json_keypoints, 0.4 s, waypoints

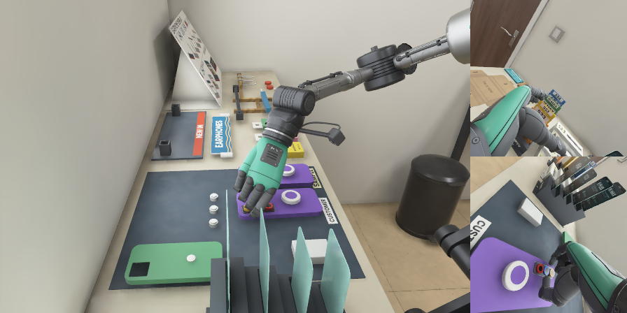R 537 -134 12, 32 -10 -94, 30 95 0, 13, tips 17 27 106, 17 67 108, 7 43 74, -10 40 65, -22 39 59. L 397 436 240, 76 -60 -24, -63 -78 -3, 96, tips 15 12 123, 21 -106 124, 4 -106 125, -13 -107 122, -28 -104 102. Base. Camera 592 375 431, -3 -86 -51, -100 5 -1
{"right": {"points": [498.3, -121.9, 125.2, 531.6, -150.2, 12.2, 541.5, -118.7, 12.1], "thumb": [17.5, 26.9, 106.2], "index": [17.5, 66.6, 108.0], "middle": [6.7, 43.2, 73.5], "ring": [-10.2, 39.8, 65.3], "little": [-21.7, 38.8, 59.2]}, "left": {"points": [305.6, 508.5, 269.4, 360.5, 391.2, 238.2, 433.2, 481.5, 241.8], "thumb": [15.0, 12.0, 123.1], "index": [21.1, -105.6, 124.2], "middle": [4.0, -106.2, 125.3], "ring": [-12.6, -106.9, 121.5], "little": [-28.1, -104.4, 102.2]}, "base": [0.0, 0.0, 0.000]}

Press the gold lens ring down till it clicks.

{"right": {"points": [506.2, -119.3, 137.2, 537.4, -152.7, 25.0, 547.5, -120.7, 23.3], "thumb": [17.4, 26.9, 106.2], "index": [17.5, 66.6, 108.1], "middle": [6.7, 43.2, 72.9], "ring": [-10.2, 39.9, 65.5], "little": [-21.2, 39.0, 58.8]}, "left": {"points": [305.5, 508.6, 269.6, 360.4, 391.2, 238.5, 433.1, 481.5, 242.1]}, "base": [-0.5, -0.3, 0.000]}
